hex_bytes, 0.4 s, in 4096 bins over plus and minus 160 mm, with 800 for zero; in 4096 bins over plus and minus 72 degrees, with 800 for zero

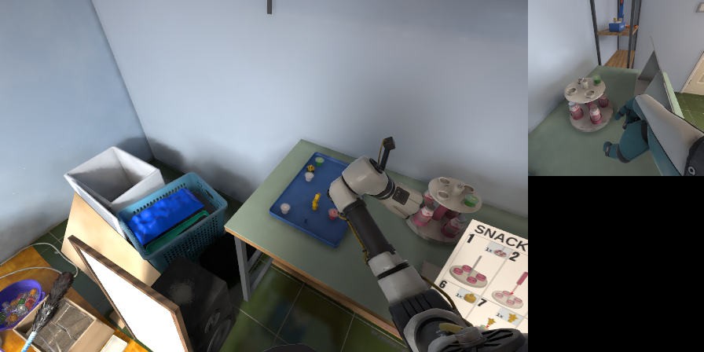R 395 559 467, 35 81 48, 82 -2 -57, 29, tips 15 16 124, 15 77 125, 7 44 74, -10 40 66, -22 39 59. Base. Head -20 43. Camera 731, 0 70 71, 100 0 0

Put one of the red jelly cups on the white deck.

5694477D085886F7A6B2C800800800800800800800800800800800800800800800800800800800800
